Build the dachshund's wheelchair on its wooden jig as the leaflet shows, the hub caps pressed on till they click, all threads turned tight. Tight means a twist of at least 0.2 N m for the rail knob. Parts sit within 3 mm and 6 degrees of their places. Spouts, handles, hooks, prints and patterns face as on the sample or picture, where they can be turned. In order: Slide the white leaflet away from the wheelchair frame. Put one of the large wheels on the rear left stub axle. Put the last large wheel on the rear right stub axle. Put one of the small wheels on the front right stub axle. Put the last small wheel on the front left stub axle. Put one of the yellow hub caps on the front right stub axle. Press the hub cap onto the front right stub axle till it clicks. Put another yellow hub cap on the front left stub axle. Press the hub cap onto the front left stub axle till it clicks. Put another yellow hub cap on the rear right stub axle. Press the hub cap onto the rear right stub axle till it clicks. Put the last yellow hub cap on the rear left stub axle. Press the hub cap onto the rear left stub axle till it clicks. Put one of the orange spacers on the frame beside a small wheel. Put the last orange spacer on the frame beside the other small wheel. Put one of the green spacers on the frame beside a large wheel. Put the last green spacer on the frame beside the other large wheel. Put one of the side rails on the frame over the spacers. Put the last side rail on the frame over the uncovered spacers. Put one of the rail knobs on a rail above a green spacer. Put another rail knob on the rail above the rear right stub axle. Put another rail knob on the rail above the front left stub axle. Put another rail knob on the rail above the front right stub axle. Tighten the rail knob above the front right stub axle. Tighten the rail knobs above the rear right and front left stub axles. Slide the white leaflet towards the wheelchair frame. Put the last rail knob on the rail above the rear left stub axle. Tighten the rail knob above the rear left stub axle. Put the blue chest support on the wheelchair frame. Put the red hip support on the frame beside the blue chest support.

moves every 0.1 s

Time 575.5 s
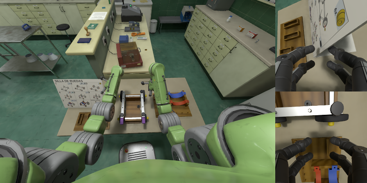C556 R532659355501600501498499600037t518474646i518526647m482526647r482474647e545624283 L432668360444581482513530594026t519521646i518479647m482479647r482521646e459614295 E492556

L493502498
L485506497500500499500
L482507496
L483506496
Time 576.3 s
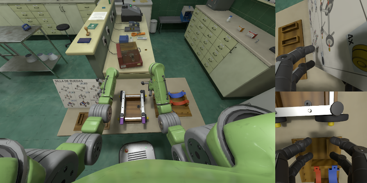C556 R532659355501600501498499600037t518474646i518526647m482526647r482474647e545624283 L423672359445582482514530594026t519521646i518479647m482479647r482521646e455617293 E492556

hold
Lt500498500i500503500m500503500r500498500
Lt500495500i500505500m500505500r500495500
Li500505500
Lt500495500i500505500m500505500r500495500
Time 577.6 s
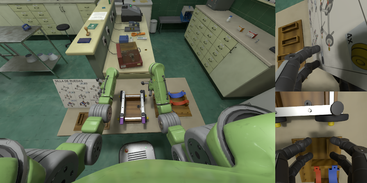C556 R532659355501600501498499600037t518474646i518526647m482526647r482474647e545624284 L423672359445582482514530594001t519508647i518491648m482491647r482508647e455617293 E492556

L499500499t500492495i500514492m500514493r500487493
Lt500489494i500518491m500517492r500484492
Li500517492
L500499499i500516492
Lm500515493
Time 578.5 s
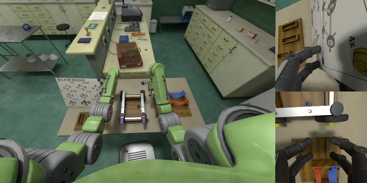C556 R532659355501600501498499600037t518474646i518526647m482526647r482474647e545624283 L427672360445581481513530594000t519507646i518493646m482492646r482506646e457616294 E492556

L521499499500499500500
L523499499501498500500
L521499499i500510495m500518491r500489494
L519500499500498500500
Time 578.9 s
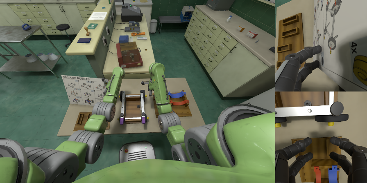C556 R532659355501600501498499600037t518474646i518526647m482526647r482474647e545624283 L435672360445581481511530595000t519508646i518494646m482491647r482505646e460615295 E492556

L514499499
L509499499i500513494r500487493
hold
hold
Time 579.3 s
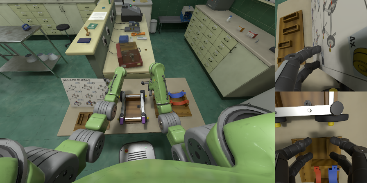C556 R532659355501600501498499600037t518474646i518526647m482526647r482474647e545624283 L438672360445581480510530595000t519508646i518493646m482492646r482506646e462614296 E492556

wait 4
L499499499
hold
L499499498
hold
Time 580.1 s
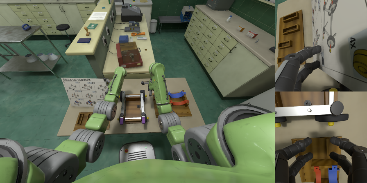C556 R532659355501600501498499600037t518474646i518526647m482526647r482474647e545624283 L438672360445581480511530595000t519508646i518494646m482492646r482506645e461614296 E492556

hold
Lt500494497i500506497m500508496r500493497
Lt500499500i500500501m500501500r500499500
Lt500501500i500499500m500499500r500501500
Lt500501500i500498500m500499500r500502500
Lt500502499i500498499m500498499r500502499
Lt500502500i500497500m500498500r500503500
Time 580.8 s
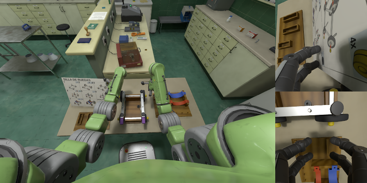C556 R532659355501600501498499600037t518474646i518526647m482526647r482474647e545624283 L438672360445581480510530595003t519511646i518491646m482489646r482509645e461614296 E492556

Lt500508500i500492500m500492500r500508500
Li500492501r500508501
hold
Lr500504501
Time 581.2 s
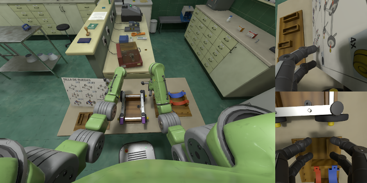C556 R532659355501600501498499600037t518474646i518526647m482526647r482474647e545624283 L438672360445581480510530595018t519518647i518484647m482482646r482516646e461614296 E492556

L504497499i500498500
L512493500
L518491501
L521491502
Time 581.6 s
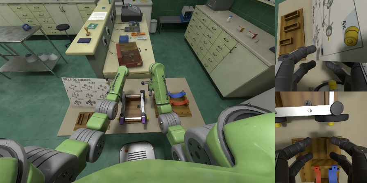C556 R532659355501600501498499600037t518474646i518526647m482526647r482474647e545624283 L444670360445581480510530595020t519518647i518482646m482482646r482518647e464613297 E492556

L516492501
L507496499
hold
L499499499
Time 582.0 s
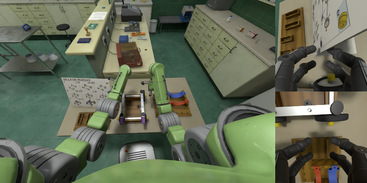C556 R532659355501600501498499600037t518474646i518526647m482526647r482474647e544624283 L447669361445581480510530595020t519518647i518482646m482482646r482518647e465611297 E492556

hold
hold
R505496505500501499500e500493508 L507493499t500504500i500495500m500496500r500505500
R511493513500502499500e501486513 L514486498501500499500e503493503
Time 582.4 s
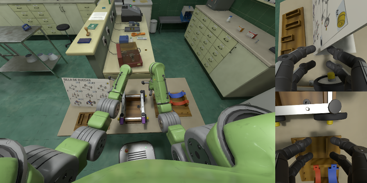C556 R533659357502600500499500600037t518474646i518526647m482526647r482474647e545624284 L449668361445581480511530595024t519520647i518480646m482480646r482520647e466611298 E492556

R517491521500503499500 L513485493502500495500i500496500
R520490526500504499500 L508489486503500490500
R519488526500504499500 L502491481504500487500
R516489522500503499500 L497493477505500485500
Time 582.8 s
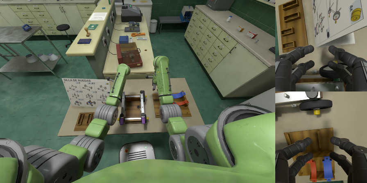C556 R541656368503600499505501600037t518474646i518526647m482526647r482474647e546619294 L452664355459590486515522596029t519522647i518477647m482478646r482523647e464614290 E492556

R511492516500502499500 L495494475505499484500
R507494509 L495494474505499484500
R503496503 L496493475505500484500
R501498500501500499500 L497493476505500484500
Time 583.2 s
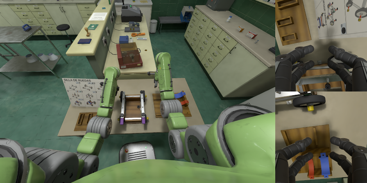C556 R544654372503600499506501600037t518474646i518526647m482526647r482474647e547616299 L451661345482598494519509598029t519522647i518477647m482478646r482523647e457619276 E492556

L497494478504500485500
L498494480504500487500
L499495486503500491500
L499497491501500494500
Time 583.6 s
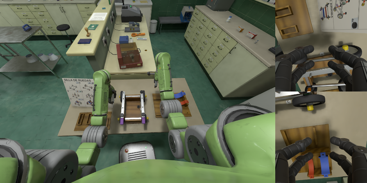C556 R544654373504600499506500600037t518474646i518526647m482526647r482474647e547616300 L451659339498600500520500598029t519522647i518477647m482478646r482523647e453623266 E492556

L500499495
L500499498500499499500
hold
L500500499500500500500
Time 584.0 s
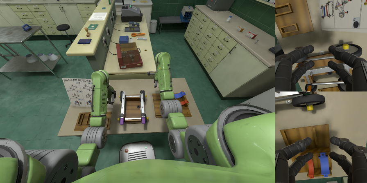C556 R544654373504600499506500600037t518474646i518526647m482526647r482474647e547616300 L451659338500600500519500598029t519522647i518477647m482478646r482523647e452623265 E492556

hold
hold
B495506503
B486517507
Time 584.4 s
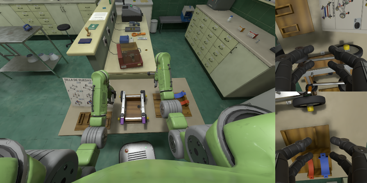C556 R544655372504600499506501600037t518474646i518526647m482526647r482474647e547616299 L451659337500600500519500598029t519522647i518477647m482478646r482523647e452623264 E492556

B477528511
L493498493 B470537515
B465543518
B464545519
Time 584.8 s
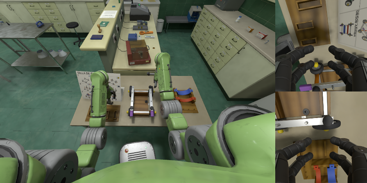C556 R544654372504600500506500600037t518474646i518526647m482526647r482474647e550616301 L451659337500600500519500598029t519522647i518477647m482478646r482523647e455623267 E492556

B465543518
B470537515
B476529512
B485518508
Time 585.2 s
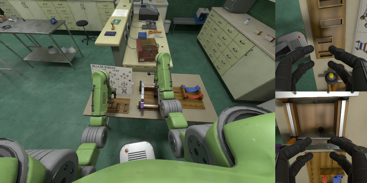C556 R545654374504600500506500600037t518474646i518526647m482526647r482474647e550616302 L452659339501600500519499598029t519522647i518477647m482478646r482523647e456623268 E492556

B494507504
hold
hold
L501500500
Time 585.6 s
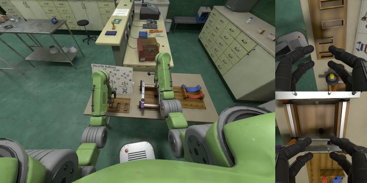C556 R544655373504600499506501600037t518474646i518526647m482526647r482474647e547616299 L451659338500600500519500598029t519522647i518477647m482478646r482523647e452623265 E492556

hold
hold
hold
hold
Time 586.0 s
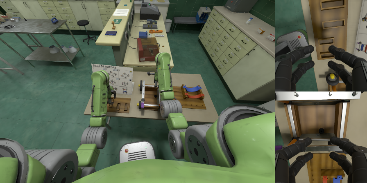C556 R545654373504600500506500600037t518474646i518526647m482526647r482474647e548616300 L451659338500600500519500598029t519522647i518477647m482478646r482523647e453623265 E492556

hold
hold
R501510500t500499500i500501500m500501500r500499500
R501521499
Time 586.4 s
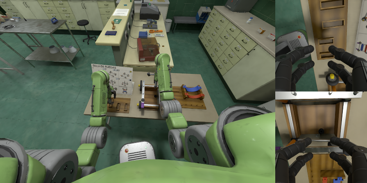C556 R544658372504600499506501600037t518473646i518527647m482526647r482474647e547617299 L451659338500600500519500598029t519522647i518477647m482478646r482523647e452623265 E492556

R500532499
R500540500
R500545500
R500546499501501501500
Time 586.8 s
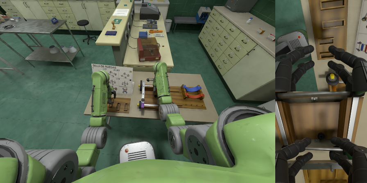C556 R545676373504600499506501600038t518473646i518527647m482527647r482473647e548626298 L451659338500600500519500598029t519522647i518477647m482478646r482523647e453623265 E492556

R500543499
R501536499
R500526499
R500517498
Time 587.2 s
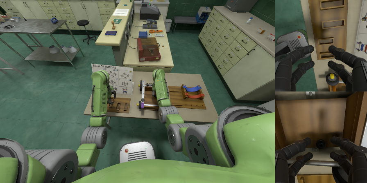C556 R545690373503600499507501600038t518473646i518527647m482527647r482473647e548630296 L451659338500600500519500598029t519522647i518477647m482478646r482523647e452623265 E492556

R500507499
hold
hold
hold
R500508498e500508500
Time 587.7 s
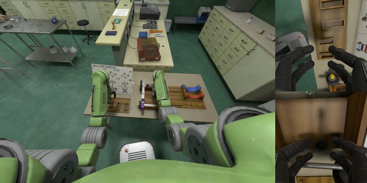C556 R545691373503600500507500600038t518473646i518527647m482527647r482473647e548631296 L451659338500600500519500598029t519522647i518477647m482478646r482523647e453623265 E492556

R500516497
R499518497
R499516499
R500514499500499500500
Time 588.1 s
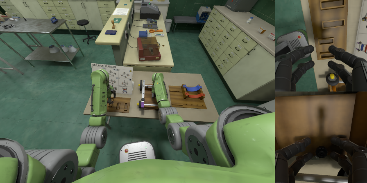C556 R544698373503600499507500600038t518473646i518527647m482527647r482473647e548632296 L451658338500600500519500598029t519522647i518477647m482478646r482523647e453622265 E492556

R500509499
hold
R500501498
hold
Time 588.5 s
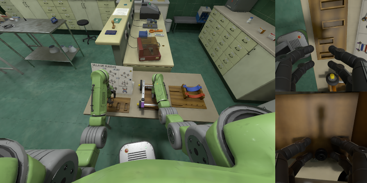C556 R544700373503600500506500600039t518473646i518527646m482527647r482473647e548632296 L451658338500600500519500598029t519522647i518477647m482478646r482523647e453622265 E492556

Rt500502500i500498500m500497500r500503500
Rt500508500i500492500m500491500r500508500
Rt500506500i500494500m500495500r500505500
Rt500504499i500493498m500494498r500506498
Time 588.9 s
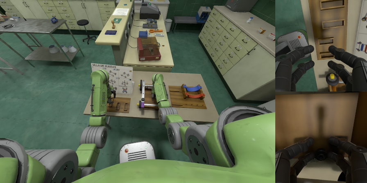C556 R545700373503600500506500600028t518479646i518523646m482521647r482478647e548632296 L451658338500600500519500598029t519522647i518477647m482478646r482523647e453622265 E492556

Rt500506498i500489497m500489496r500511496
R500500499t500508497i500487496m500486495r500514495
hold
Rt500503499m500488496
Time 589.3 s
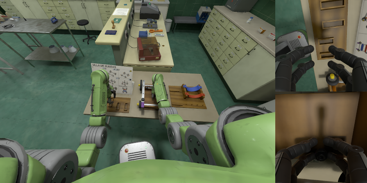C556 R544700373503600500506500600008t518487643i518510642m482519646r482480645e548632296 L451658338500600500519500598029t519522647i518477647m482478646r482523647e453622265 E492556

hold
hold
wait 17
R500490499
R500478499
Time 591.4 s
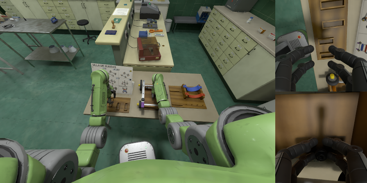C556 R544699373503600500506500600007t518487643i518509642m482519646r482480645e548632296 L451658338500600500519500598029t519522647i518477647m482478646r482523647e453622265 E492556

R500464499
R500453499
R500447499
R500447499
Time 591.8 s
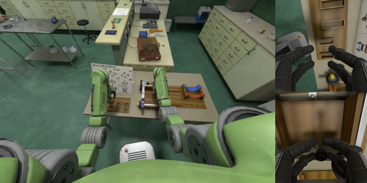C556 R545680373503600500506499600007t518487643i518509642m482519646r482481645e548629296 L451658338500600500519500598029t519522647i518477647m482478646r482523647e453622265 E492556

R500452499
R501461499
R508474497499499500500
R516486495497497499500
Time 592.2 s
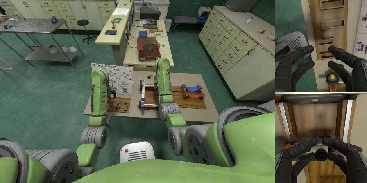C556 R546663372503600500505500600007t518487643i518509642m482519646r482481645e548623298 L451658338500600500519500598029t519522647i518477647m482478646r482523647e453622265 E492556

R524493492494493497500
R528495491491489496500
R525498491490486495500
R521499492490485495500
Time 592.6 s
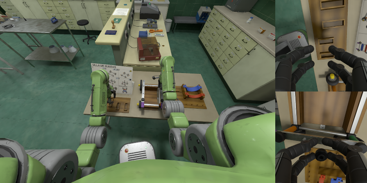C556 R557661369509599490490511599007t518487643i518509642m482519646r482481645e551617300 L451658338500600500519500598029t519522647i518477647m482478646r482523647e452622265 E492556

R519499492489485495500
R517498492489485496500
R517498492490485497500
R518499492490485497500
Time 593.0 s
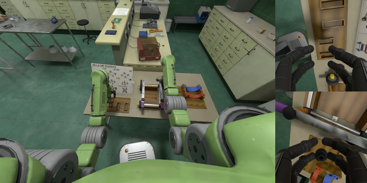C556 R566661366519596477469528591007t518487643i518509642m482519646r482481645e552610303 L451658338500600500519500598029t519522647i518477647m482478646r482523647e453622265 E492556

R518500492489485497500
R518500492489485498500
R517500491489485499500
R517500491489485499500
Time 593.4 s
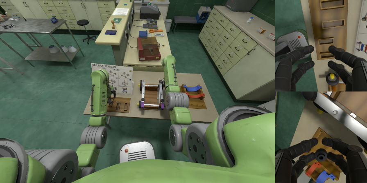C556 R574661362528590467451543576007t518487643i518509642m482519646r482481645e553605306 L451658338500600500519500598029t519522647i518477647m482478646r482523647e452622265 E492556

R518500491490485498500
R517501490490485499500
R517501490489485499500e502492504
R518501490489485499500e502496503
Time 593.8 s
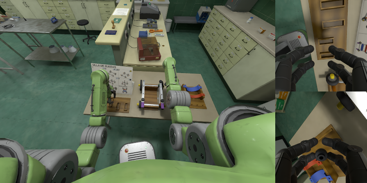C556 R582662358538584460436555554007t518487643i518509642m482519646r482481645e554603306 L451658338500600500519500598029t519522647i518477647m482478646r482523647e452622265 E492556

R518502490489485500500e502504501
R517502490489485501500e502507500
R517501490489486500500e502507499
R517502489488486500500e502507498
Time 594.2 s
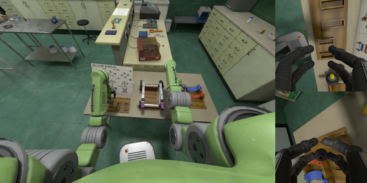C556 R590663355547577456426561529007t518487643i518509642m482519646r482481645e555605306 L451658338500600500519500598029t519522647i518477647m482478646r482523647e452622265 E492556

R518503489488485501500
R518502489489485501500
R518502488488486500500e502507494
R518502488488486500500
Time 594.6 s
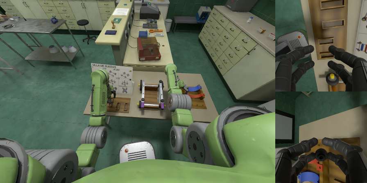C556 R599664350556569454422563500007t518487643i518509642m482519646r482481645e556607303 L451657338500600500519500598029t519522647i518477647m482478646r482523647e452622265 E492556

R519503488488486501500
R519504488488486501500
R518504488488486501500e502512490
R519504488488486501500e501513488
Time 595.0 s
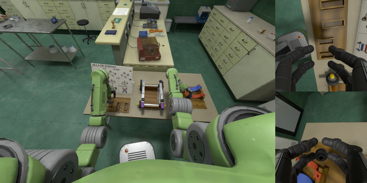C556 R608665345564562455424559472007t518487643i518509642m482519646r482481645e557610299 L451657338500600500519500598029t519522647i518477647m482478646r482523647e452621265 E492556

R519504487488486500500e502510488
R520504487487486500500e501507488
R520505486487486500500e502508487
R520506486487487500500e502508486
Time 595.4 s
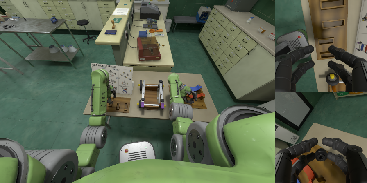C556 R617667340573554458432550446007t518487643i518509642m482519646r482481645e558614293 L451657338500600500519500598029t519522647i518477647m482478646r482523647e452621265 E492556

R521506486487487499500
R521506486488487499500
R522508485487487499500
R522509485487487498500
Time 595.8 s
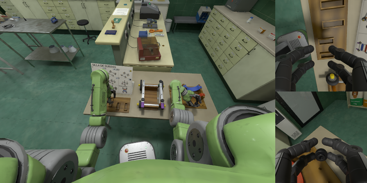C556 R627671335581545463445537425007t518487643i518509642m482519646r482481645e559618286 L451657338500600500519500598029t519522647i518477647m482478646r482523647e452621265 E492556

R522509485487487498500
R523510484487487497500
R523513484486487497500
R523515484486488496500
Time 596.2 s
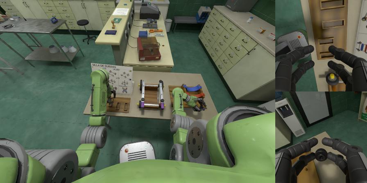C556 R638675329589535472463521410007t518487643i518509642m482519646r482481645e560622279 L451657338500600500519500598029t519522647i518477647m482478646r482523647e452621266 E492556

R524518484486489495500
R523522486487489494500
R520530489488490494500
R515536491491492495500
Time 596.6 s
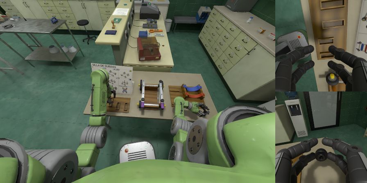C556 R648685324595523480479504402007t518487643i518509642m482519646r482481645e562628278 L451657338500600500519500598029t519522647i518477647m482478646r482523647e452621266 E492556

R508530494495496497500
R503521498498498499500
R500510499e502507503
hold
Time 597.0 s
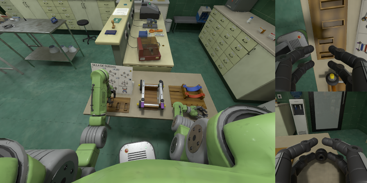C556 R650695322597519483483500401007t518487643i518509642m482519646r482481645e564631281 L451657338500600500519500598029t519522647i518477647m482478646r482523647e452621265 E492556

R499498499501500500500
hold
hold
hold
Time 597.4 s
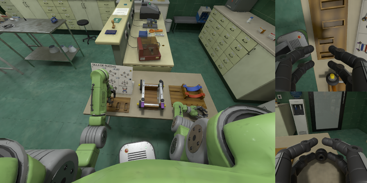C556 R650695322597519483483500401007t518487643i518509642m482519646r482481645e565631281 L451657338500600500519500598029t519522647i518477647m482478646r482523647e452621266 E492556

hold
hold
hold
hold
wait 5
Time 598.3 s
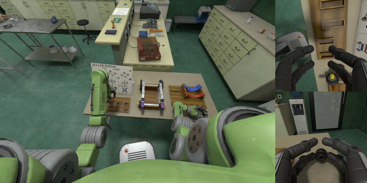C556 R650695322597519483483500401007t518487643i518509642m482519646r482481645e564631281 L451657338500600500519500598029t519522647i518477647m482478646r482523647e452621266 E492556

hold
R499502499
R499504499
R500504499
R500503499
